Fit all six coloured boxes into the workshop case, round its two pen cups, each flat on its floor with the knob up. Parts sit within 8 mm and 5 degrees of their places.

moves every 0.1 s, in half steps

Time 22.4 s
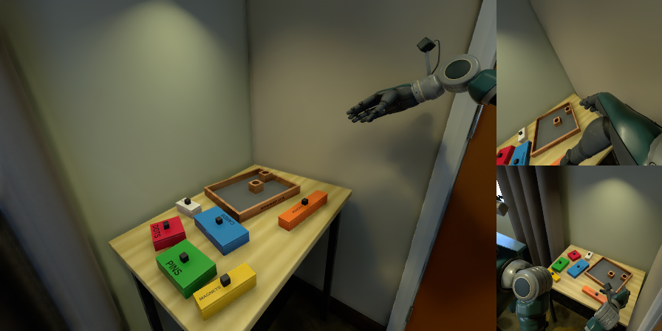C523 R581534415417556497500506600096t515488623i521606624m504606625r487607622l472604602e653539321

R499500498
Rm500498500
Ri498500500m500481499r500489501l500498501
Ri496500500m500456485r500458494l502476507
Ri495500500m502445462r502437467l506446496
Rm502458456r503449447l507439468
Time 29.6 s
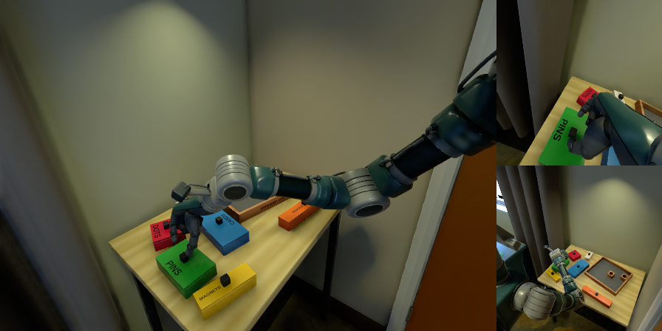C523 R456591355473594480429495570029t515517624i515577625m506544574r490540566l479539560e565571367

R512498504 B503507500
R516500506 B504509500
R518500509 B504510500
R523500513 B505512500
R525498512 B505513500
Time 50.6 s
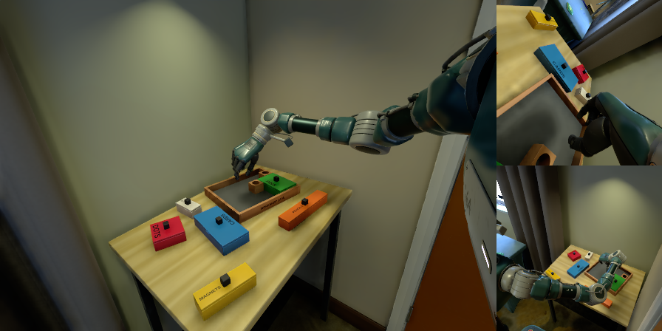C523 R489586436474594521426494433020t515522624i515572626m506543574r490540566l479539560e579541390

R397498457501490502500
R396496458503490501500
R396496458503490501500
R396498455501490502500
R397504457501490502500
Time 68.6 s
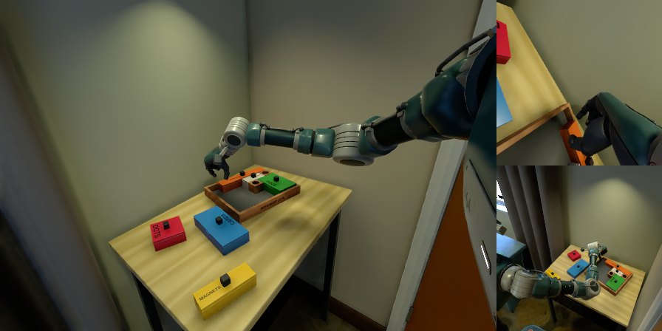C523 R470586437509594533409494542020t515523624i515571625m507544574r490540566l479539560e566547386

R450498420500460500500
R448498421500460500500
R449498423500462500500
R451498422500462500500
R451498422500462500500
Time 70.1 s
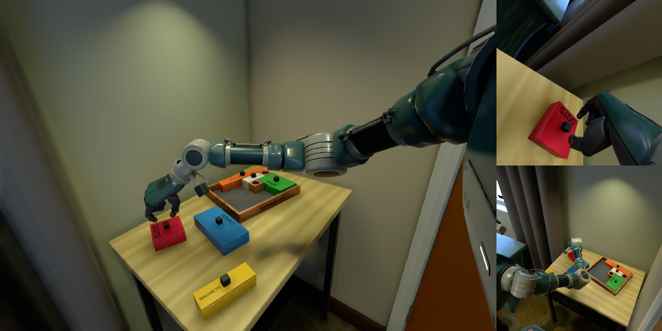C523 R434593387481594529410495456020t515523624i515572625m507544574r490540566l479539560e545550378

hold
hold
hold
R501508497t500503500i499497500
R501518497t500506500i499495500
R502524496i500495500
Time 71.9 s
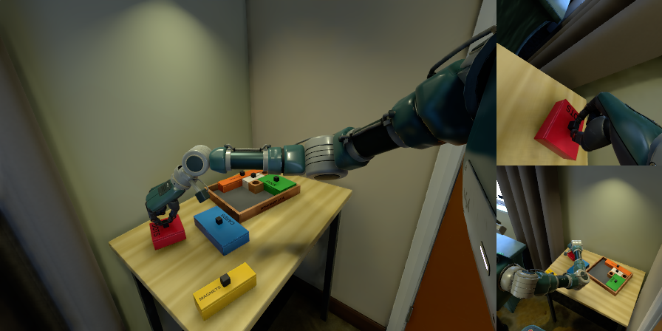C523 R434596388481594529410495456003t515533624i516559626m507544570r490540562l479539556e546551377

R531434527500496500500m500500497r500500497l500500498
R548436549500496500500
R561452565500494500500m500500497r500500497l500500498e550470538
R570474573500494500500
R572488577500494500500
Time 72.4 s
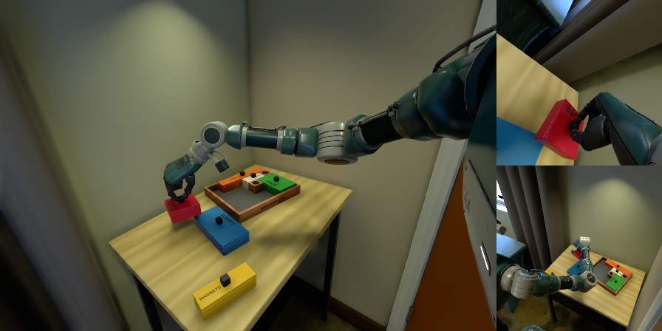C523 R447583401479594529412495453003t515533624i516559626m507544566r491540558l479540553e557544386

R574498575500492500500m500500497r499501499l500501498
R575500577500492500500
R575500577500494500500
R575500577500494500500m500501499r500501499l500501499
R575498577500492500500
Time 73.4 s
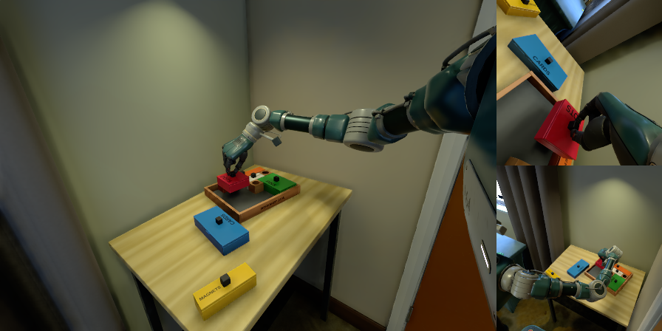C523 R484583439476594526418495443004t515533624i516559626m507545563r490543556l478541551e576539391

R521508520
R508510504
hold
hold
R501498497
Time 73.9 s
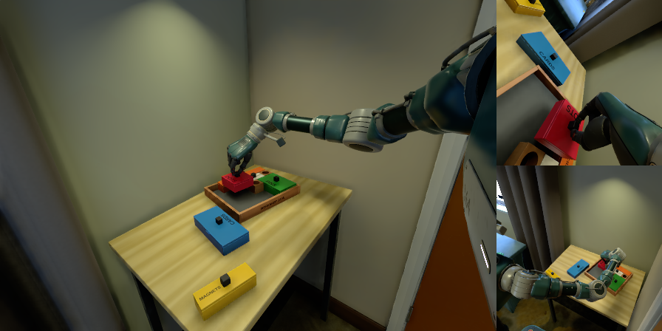C523 R486585442475594525419495442004t515533624i516559626m507545563r490543556l478541551e575539391

hold
hold
R502502499499502498500
R502506499498502497500
R502510499
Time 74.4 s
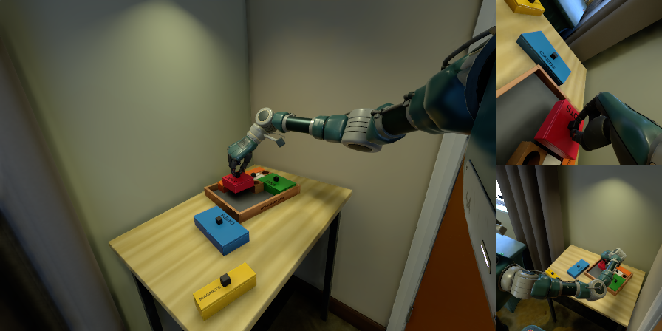C523 R487587442477594524418495442004t515533624i516559626m507545563r490543556l478541551e574539391

R500512500
R502510503
R503508505
R502508503
R500514500
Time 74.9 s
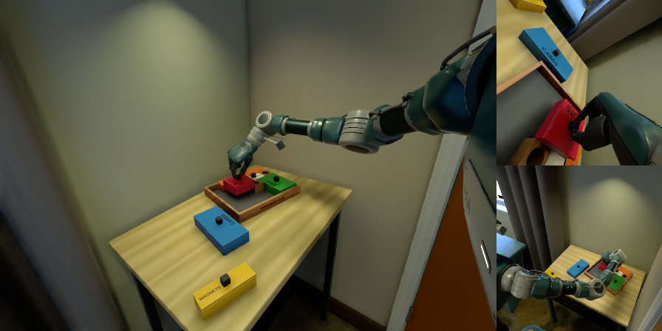C523 R487590444477594524418495442004t515533624i516559626m507545563r490543556l478541551e573540391

R501522497
R501530497
R502528496
R502520496
R502508496
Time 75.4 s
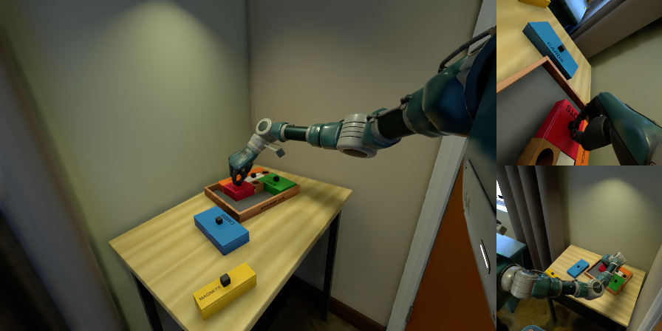C523 R487596444477594524418495442004t515533624i516559626m507545563r490543556l478541551e571542389

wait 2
Rt501509497i501491497
Rt500503499i500497499
R501496497t500499500i500501500e498492504
R501494497t500499500i500501500
R501484497t500498500i500502500
R501472494t500498500i500502500
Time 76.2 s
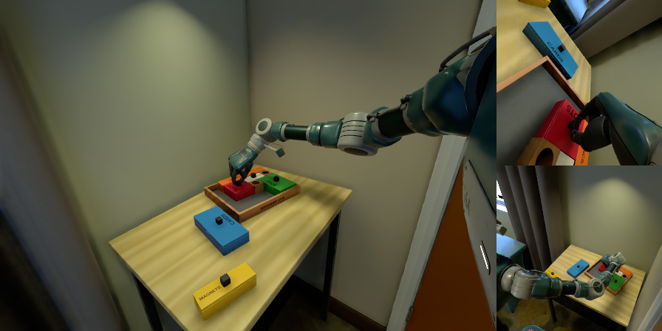C523 R487595444477594524418495442007t515531624i516561626m507545563r490543556l478541551e571541390

R498456487t500495500i499506500m500500502r500499501l500499501
R495452472t500491500i499510500r500499502
R490464446m500499507r500498506l500499504
R485480425m500499504r500499504
R480494407m499499508r500498504l501499506
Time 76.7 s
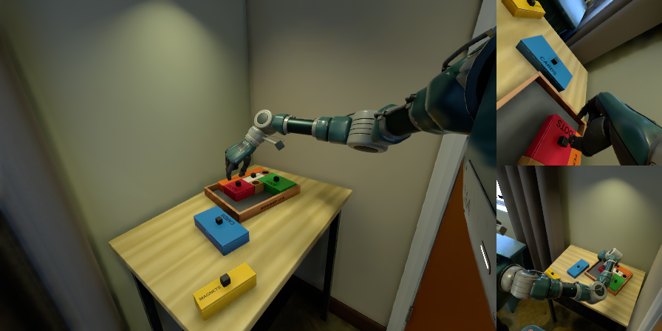C523 R485587435477594525418495442020t515522624i515572626m507544568r490541561l478540554e579540391

R478498401498498501500m499500502r500498503
R477500397i500499500m500500502r500499503l501499504
R477498397499498498500m500500502l500500502
R476500395499498498500m500500502r500500502e509504496
R477506397m500500502r500500502
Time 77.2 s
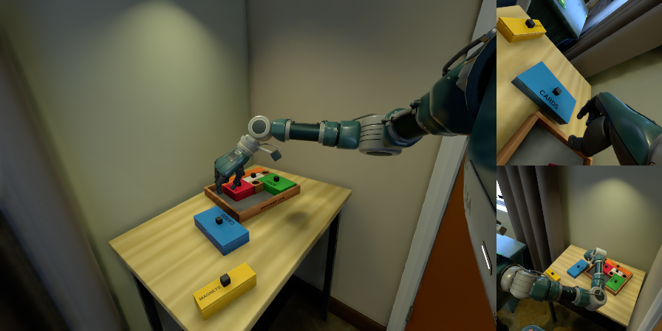C523 R478587410477594524419496441021t515522624i515572626m506543573r490539564l478539559e584542389

R479516403m500500502r500501501
R480528412r500501501
R484528431500498500500
R490522454
R496512476
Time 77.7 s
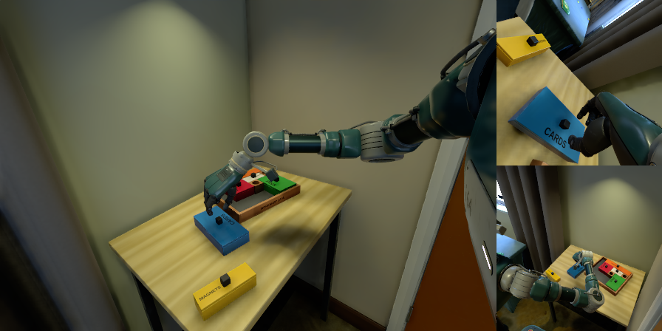C523 R474592391477594524420496441021t515522624i515572626m506543574r490540566l478539559e583547387

R500504490
hold
hold
hold
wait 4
R499508498t500505500i500493500
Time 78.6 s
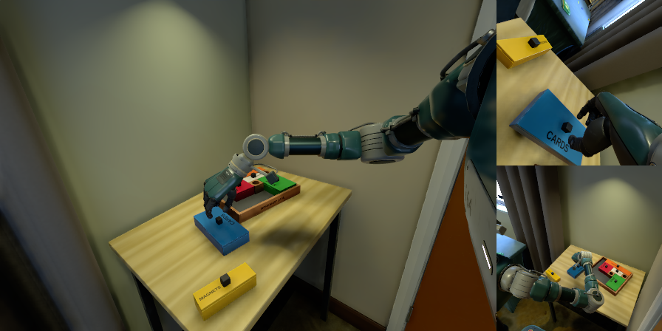C523 R474593390477594524420495441021t515522624i515572626m506543574r490540566l478539559e583547386

R499518498
R501524497t500505500i500492500
R501522497t500505500i501492500
R501516497t500504500i501493500
R501508497t500504500i501492499
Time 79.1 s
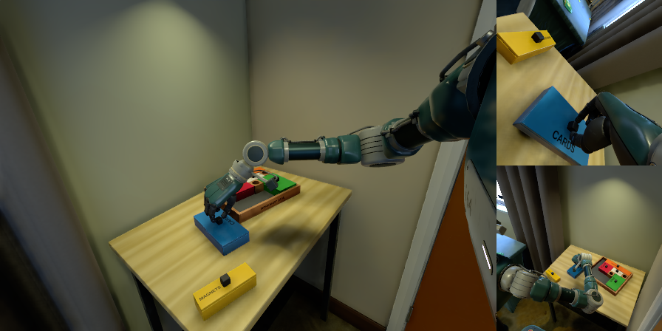C523 R473598390477594524420495441008t515529624i516560626m506543574r490540566l478539559e583549385

Rt500504500i500497499
Rt500501500i500497499
Rt501505498i501494498m500500499r500500499
Rt501509497i502489497m500500497r500500497l501500498
Rt501512497i502487496
Rm500500497r500500497l501500497
Rt501512497m500500497r500500498l502499499
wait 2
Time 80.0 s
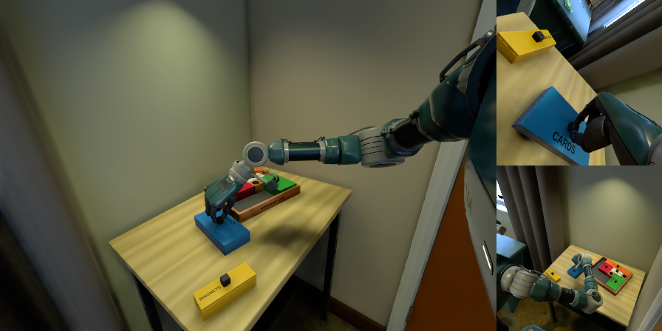C523 R473598390477594524420495441004t515531624i516557626m506543569r491540562l480538557e583549385

Rl501499500
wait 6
R501484497
R501466497
R500442500500502500500
R504430502500506500500
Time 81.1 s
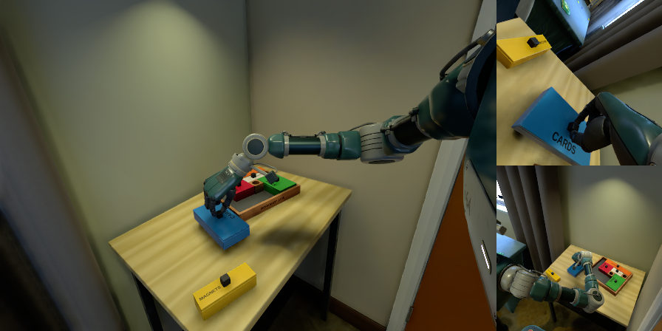C523 R473591390477594524419495441005t515531624i516557626m506543569r491540562l480538557e583547386

R508434509500514500500
R513452513500522500500
R519474521500532500500
R520488525500536500500
R521498527500540500500
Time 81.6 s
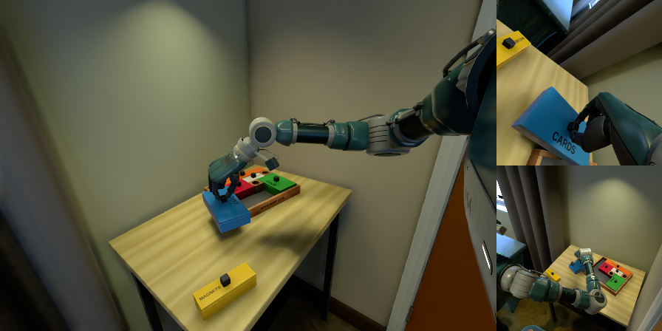C523 R478583396484594528407495462005t515531624i516557626m506543569r491540562l480538557e588543388

R520498525500540500500
R521498527500540500500
R522498529500540500500
R522498529503540501500
R521498527503540501500
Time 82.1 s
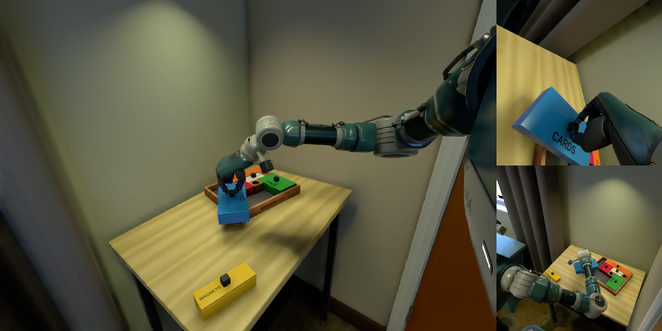C523 R484583404494594533400495497005t515531624i516557626m506543569r491540562l480538557e592544387

R521498527500540500500
R521498527500540500500
R521496527500540500500
R521498527502538499500
R520498530502538499500
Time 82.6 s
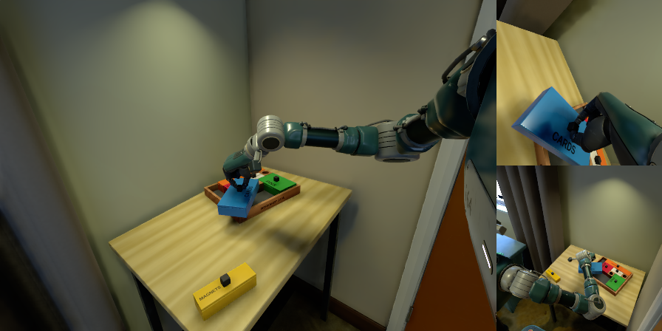C523 R490583411505594533405495531005t515531624i516557626m506543569r491540562l480538557e592546386

R520498530502540499500
R521498527500540500500
R521496527500540500500
R522496529500540500500
R520496530502540499500e483506500
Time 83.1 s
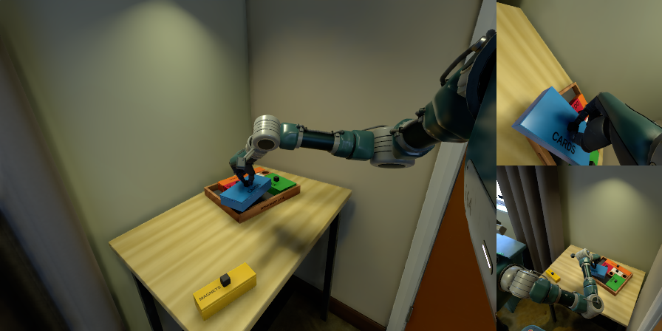C523 R495583419516595528422495562005t515531624i516557626m506543569r491540562l480538557e589549384

R520498530502538499500e484504501
R519498528502536499500
R516502520500530500500
R512504514500522500500
R507506507502512499500
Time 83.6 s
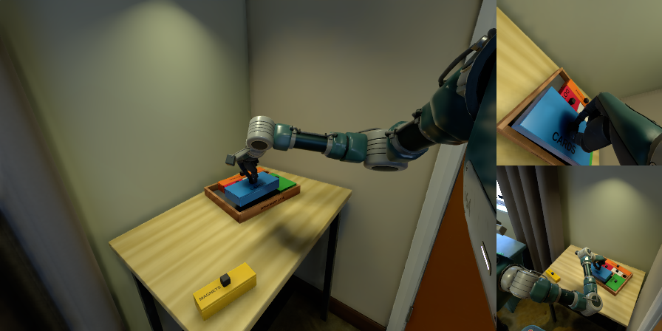C523 R500584425523594523441495581005t515531624i516557626m506543569r491540562l480538557e586551384

R501508502
hold
R501500497500500500500
hold
hold
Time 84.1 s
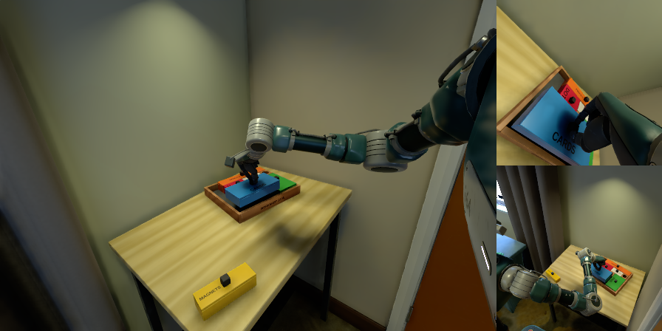C523 R500585425524594523442495581005t515531624i516557626m506543569r491540562l480538557e585552384

R501498497
hold
R501502497499502503500
R500508500
R500514500499502503500
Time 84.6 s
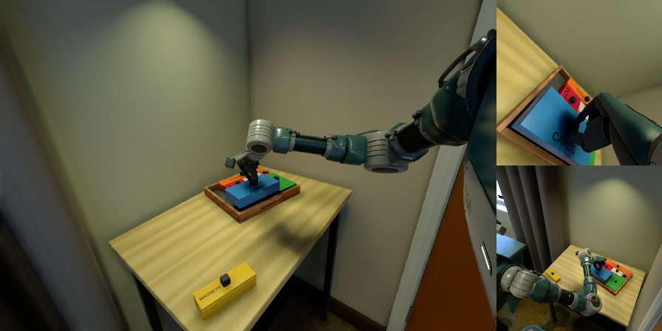C523 R500586426523595523443494582005t515531624i516557626m506543569r491540562l480538557e585552383

R501514497
R502510499
R502506503
R501508504
R500514500
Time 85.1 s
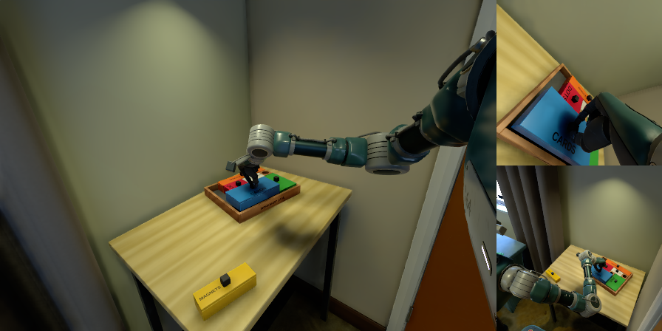C523 R500590427522595523443494582005t515531624i516557626m506543569r491540562l480538557e586553383

R499524496
R500528493
R500526493
R500520493
hold
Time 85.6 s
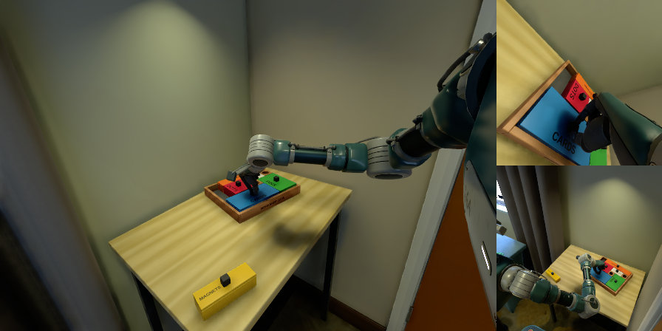C523 R500596426522595523443494582004t515531624i516557626m506543569r491540562l480538557e586555381

R499502496
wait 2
Rt501509498i502491497l500499501
R501498497t500503499i500497499l500499500
Rt500499500i500501500l500501500
R502496499t500499500i500501500l500501500
R502484499t500498500i500502500
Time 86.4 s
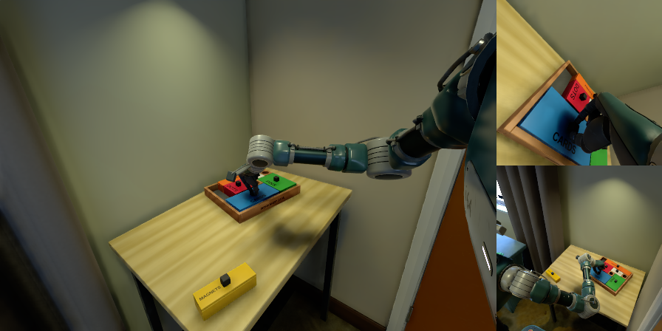C523 R500596426522595523443494582007t515529624i516558626m506543569r491540562l480538557e586555381

R502470496t500498500i499502500l501500500
R499456484499500503500t500495500i499507500m500500501r500500501l501500500
R496454469496500505500t500491500i499513500m500500502r500500502l500500501
R491464445494500509500t501493500m500500502
R488480423492500513500t501498500m500500502r500500502e508506494
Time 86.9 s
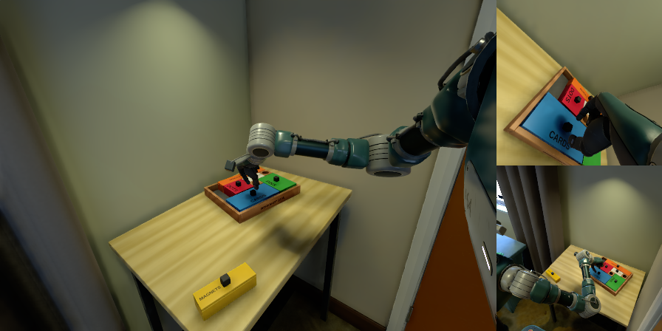C523 R499587420519596521443493582020t515521625i515570626m507543571r491540563l479538558e586554382

R485492404489498515500i500502500m500500502r500500502l500501501
R484496399487498516500t500501500m500500502
R483498395485498517500m500500502r499500502
R483498395485500517500l500500501
R483498395485500517500l500500501
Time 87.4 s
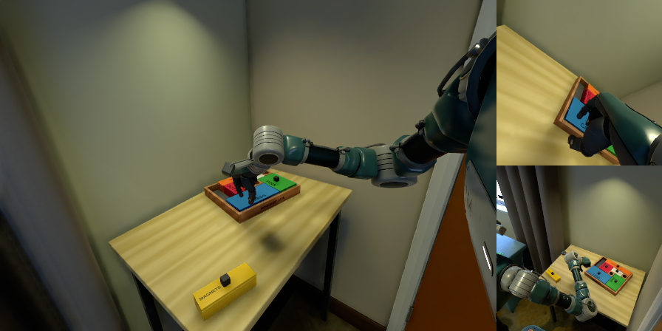C523 R494586395504599510443494582021t515522624i515572626m507543574r490540566l479539559e587560377

R483500395487500516500
R483500395488498518500
R482500393488498518500e492532467
R483498395485498517500e491532465
R483500395485500517500e487534460
